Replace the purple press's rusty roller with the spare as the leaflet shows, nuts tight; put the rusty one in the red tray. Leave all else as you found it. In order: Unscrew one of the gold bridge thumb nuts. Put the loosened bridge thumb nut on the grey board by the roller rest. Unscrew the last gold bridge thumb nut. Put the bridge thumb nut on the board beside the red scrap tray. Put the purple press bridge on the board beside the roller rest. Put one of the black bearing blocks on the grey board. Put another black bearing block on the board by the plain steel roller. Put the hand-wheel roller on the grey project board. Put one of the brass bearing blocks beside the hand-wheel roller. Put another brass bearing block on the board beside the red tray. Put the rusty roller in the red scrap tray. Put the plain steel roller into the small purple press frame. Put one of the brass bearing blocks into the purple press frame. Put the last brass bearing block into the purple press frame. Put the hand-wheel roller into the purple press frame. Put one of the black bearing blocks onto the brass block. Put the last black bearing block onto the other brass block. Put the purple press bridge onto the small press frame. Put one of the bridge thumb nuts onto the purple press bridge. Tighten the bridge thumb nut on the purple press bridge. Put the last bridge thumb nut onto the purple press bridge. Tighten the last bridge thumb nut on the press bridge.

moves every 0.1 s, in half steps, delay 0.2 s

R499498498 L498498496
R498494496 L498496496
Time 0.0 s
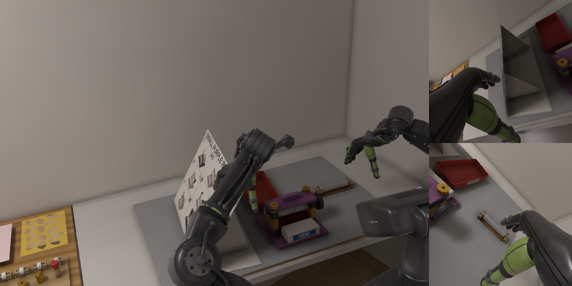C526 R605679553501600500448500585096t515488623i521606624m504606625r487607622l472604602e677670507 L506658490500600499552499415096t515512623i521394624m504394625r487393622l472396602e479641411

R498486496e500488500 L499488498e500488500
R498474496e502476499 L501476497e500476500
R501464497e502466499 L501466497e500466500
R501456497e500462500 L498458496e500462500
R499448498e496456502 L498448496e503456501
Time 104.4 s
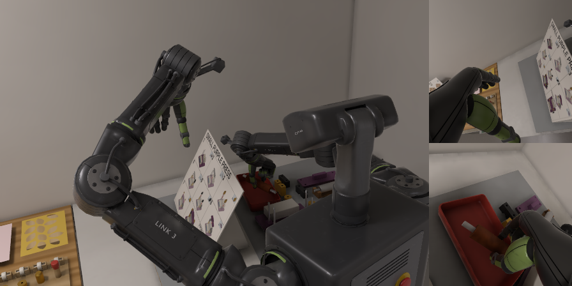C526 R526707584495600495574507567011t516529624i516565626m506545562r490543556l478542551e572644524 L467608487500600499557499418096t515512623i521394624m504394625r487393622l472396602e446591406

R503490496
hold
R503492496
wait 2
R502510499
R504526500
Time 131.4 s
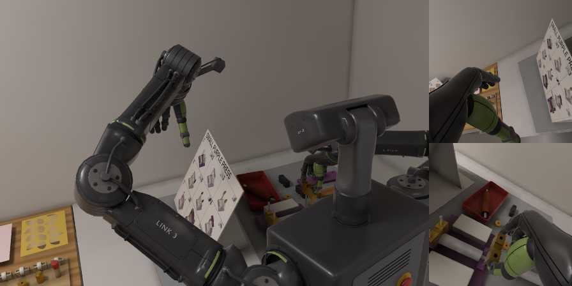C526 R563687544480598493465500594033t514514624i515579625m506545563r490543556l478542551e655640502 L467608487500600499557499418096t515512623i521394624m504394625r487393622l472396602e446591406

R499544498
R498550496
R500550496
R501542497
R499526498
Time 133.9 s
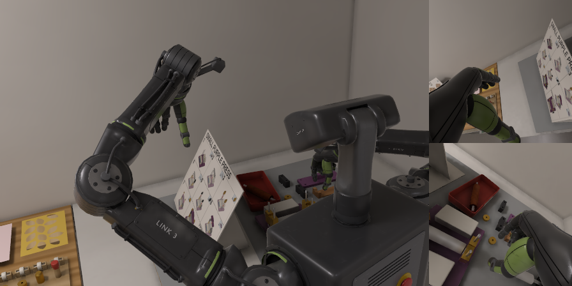C526 R574687548491600498465499594023t515520624i515572625m506544574r490540566l478539559e658640498 L467608487500600499557499418096t515512623i521394624m504394625r487393622l472396602e446591407

R585534535513502472500t500502500i500499499m500500501
R582534534513502472500i500501500
R571536529512500474500
R557536522510500480500
R535538513506500489500
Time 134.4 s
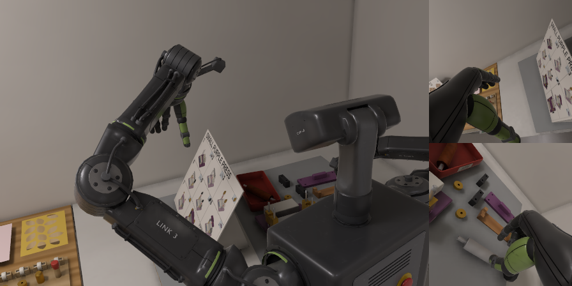C526 R597697559517598509465498594018t515524624i515569625m506543574r490540566l478539559e662640492 L467608487500600499557499418096t515512623i521394624m504394625r487393622l472396602e446591407

R515538504
R504522500502500499500
hold
R498498496
hold
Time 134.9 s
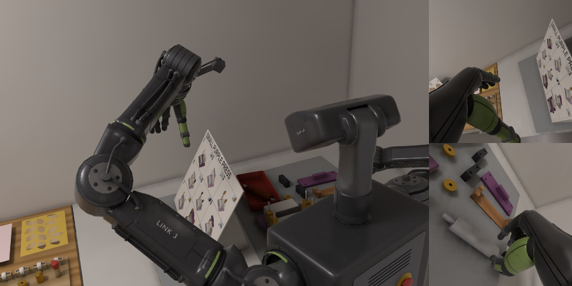C526 R607707563527595513465497594019t515523624i515571626m506543575r490540566l478539559e663640491 L467608487500600499557499418096t515512623i521394624m504394625r487393622l472396602e446591407

R499500498
R499510498
R499524498
R499534498500502500500
R499534498t500505500i500494500
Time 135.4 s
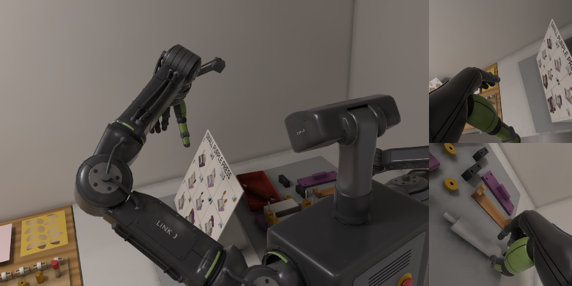C526 R607709563527595513465497594019t515523624i515571626m506543575r490540566l478539559e663640492 L467608487500600499557499418096t515512623i521394624m504394625r487393622l472396602e446591406

R499524498t500502500i500496500
R499512498t501508499i501491498m500500498r500500499l501500499
R501504497t500504500i500499499m500500499r500500501l501500500
hold
Rt500503499i500495499r500500501
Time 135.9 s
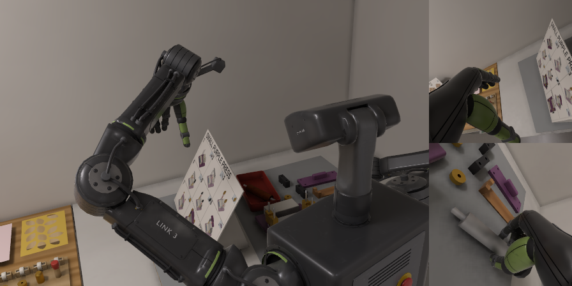C526 R606716563527595513466497594012t515528624i516566625m506543574r490540565l479539559e661641494 L467608487500600499557499418096t515512623i521394624m504394625r487393622l472396602e446591407

Rt501510497i502486497m500500498r500500497l500500498
Rt502517495i503479494m500500497
Rm500500497r500500497l501500497
Rt501517495m500500497r500500497l501500497
Rm500500497r500500497
Rm500500497r500500497l500500498
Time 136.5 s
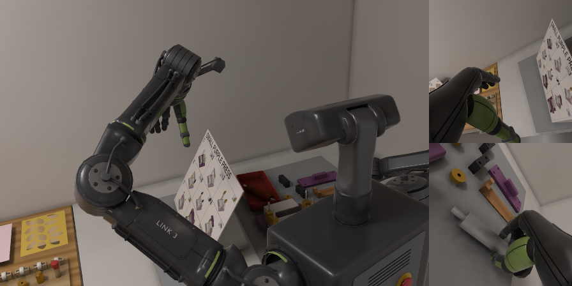C526 R607717563527595513466497594010t516529624i516565625m506543571r490540563l479539557e661641494 L467608487500600499557499418096t515512623i521394624m504394625r487393622l472396602e446591406

R500492496m500500497r500500497l500500498
R500488496
R499482498t501518494m500500497r500501497l500501498
R496472497
R488446493
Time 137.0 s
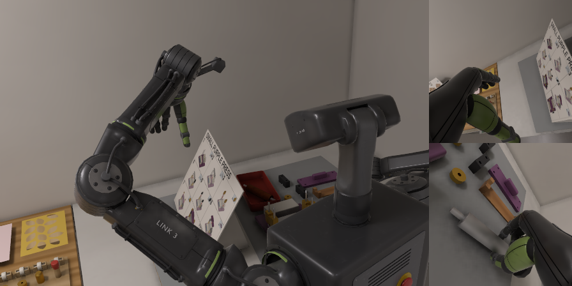C526 R607716563527595513466497594010t516529624i516565625m506544566r490540559l479539553e661641494 L467608487500600499557499418096t515512623i521394624m504394625r487393622l472396602e446591406

R477418489m500501498r499501499l500501499
R469396486501500502500
R467392482
R470406483r500501499l500501499
R472424487498500501500
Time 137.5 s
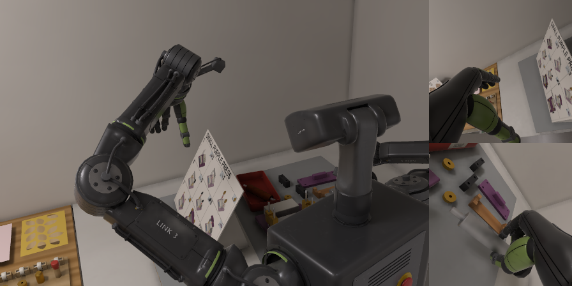C526 R602698561526596513466496594010t516529624i516565625m506544563r490541557l478541551e662640492 L467608487500600499557499418096t515512623i521394624m504394625r487393622l472396602e445592406

R466448485499500503500
R454468477
R431480466499498503500
R410484458498498505500
R402486455498500505500
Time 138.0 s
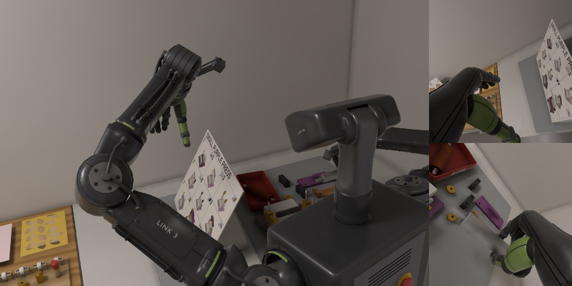C526 R592684556525596513466496594010t516529624i516565625m506545563r490542556l478542551e659640496 L467608487500600499557499418096t515512623i521394624m504394625r487393622l472396602e446591406

R404486454497500504500e431500565 Le500500500
R404486454497500504500
R406486455500500504500
R422496461500500504500
R439510469497500504500
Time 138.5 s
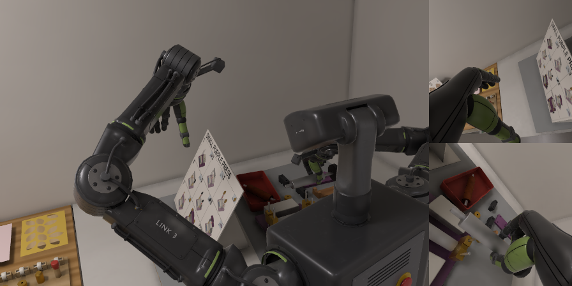C526 R565682545520597511465497594010t516529624i516565625m506545563r490542556l478542551e642641513 L467608487500600499557499418096t515512623i521394624m504394625r487393622l472396602e446591406

R465540481
R485566492
R497566495
R500550496
R501524497
